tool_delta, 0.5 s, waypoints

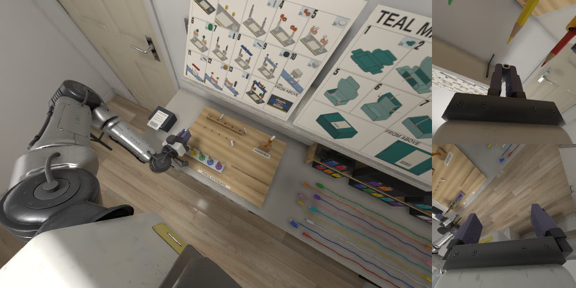R 348 217 -143, 0 100 0, 50 0 -87, 94. L -136 594 279, 48 23 85, -85 37 37, 12. Base. Head 37 69. Camera 813, 0 93 36, 100 0 0

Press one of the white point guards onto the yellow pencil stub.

R500500499500500499500 L537480472505471545489 B500500500
